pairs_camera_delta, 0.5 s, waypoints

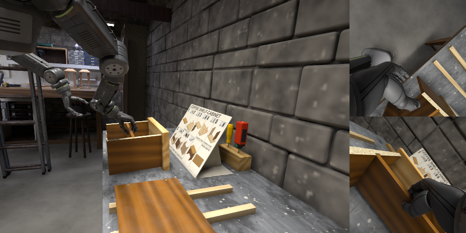R -226 79 959, 19 97 18, 86 -25 45, 6, tips 14 34 102, 18 54 105, 4 51 106, -10 50 102, -23 71 92. L -480 -40 1014, 83 40 38, 45 -89 -3, 56, tips 13 -5 104, 17 -73 106, 3 -74 105, -11 -74 102, -23 -75 92. Base. Camera 406, 5 -98 -19

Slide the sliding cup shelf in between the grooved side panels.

R: position x=+1 y=+2 z=+0 rotation rx=+0.1 ry=+0.0 rz=+0.0 grip=-6 thumb thumb_x=+1 thumb_y=+0 thumb_z=+0 index index_x=+0 index_y=+0 index_z=+1 middle middle_x=+0 middle_y=-1 middle_z=+0 ring ring_x=+0 ring_y=+0 ring_z=+1 little little_x=+0 little_y=+1 little_z=+0 | L: position x=+0 y=+0 z=+0 rotation rx=+0.1 ry=+0.0 rz=+0.0 thumb thumb_x=+0 thumb_y=+0 thumb_z=+0 index index_x=+0 index_y=+0 index_z=+0 ring ring_x=+0 ring_y=+0 ring_z=+0 little little_x=+0 little_y=+0 little_z=+0 | base forward=+0 left=+0 turn_left=+0.0
